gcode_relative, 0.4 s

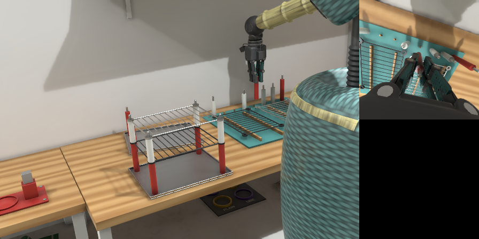R 821 -472 154, 0 -2 -100, -20 -98 2, 15. Base. Camera -422 780 651, 78 -52 -36, -58 -81 -8

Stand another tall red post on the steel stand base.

G91 G1 X-44.8 Y72.5 Z5.6 A0.0 B-0.2 C0.0 S0.0
